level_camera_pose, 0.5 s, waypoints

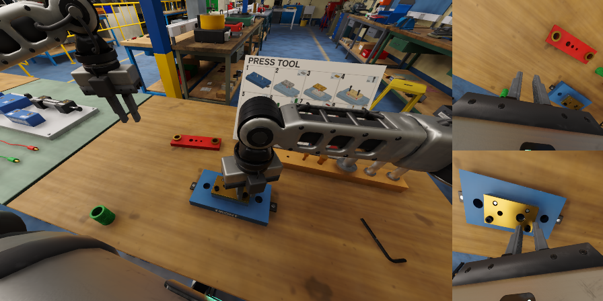R 49 340 184, 0 100 0, 98 0 19, 22. L -256 227 345, 0 100 0, 100 0 9, 22. Base. Head 19 46. Camera 409, 0 72 70, 100 0 0
R512585296500600500598500519022 L436557336500600500600500509022 B500500500 E500500

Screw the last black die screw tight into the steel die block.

R512585296500600500558500581000
